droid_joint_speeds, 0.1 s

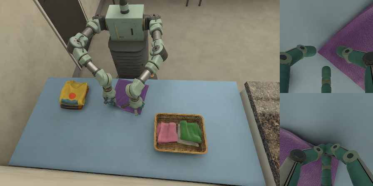R joints 107 11 -128 78 -95 63 -15, 621 -69 842, 24 1 -97, -48 -87 -12, 0, tips 0 -7 147, 5 1 147, -9 6 148. L joints 99 11 -116 52 -97 85 -104, 670 126 857, 11 1 -99, -45 -89 -6, 41, tips 0 29 146, 25 -15 146, -25 -14 146. Torso joints 280. Base. Camera 1082 250 1835, -49 -10 -87, -9 99 -7

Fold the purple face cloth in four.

[0.00, 0.00, 0.00, 0.00, 0.00, 0.00, 0.00, 0.63, 0.000, 0.000, 0.000, 0.000, 0.000, 0.000, 0.000, 0.000, 0.000, -0.06, -0.09, 0.00, -0.25, 0.04, 0.11, 0.48, 0.71, 0.000, 0.000, 0.000, 0.000, 0.000, 0.000, 0.000, 0.000, 0.000, 0.000, 0.000, 0.000, 0.00]
